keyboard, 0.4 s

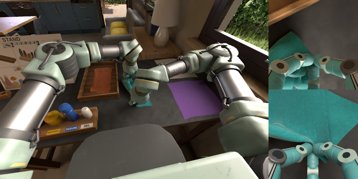R 9 449 314, -15 95 29, 16 31 -94, 2, tips 0 -10 147, 8 3 146, -8 4 146. L -34 434 515, -10 93 35, -21 -37 91, 2, tips 0 9 145, 8 -3 146, -8 -4 146. Base. Head -10 48. Camera 478, 0 75 66, 100 0 0

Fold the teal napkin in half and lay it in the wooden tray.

R> x2 L> d8 f10 w2 j1 x2
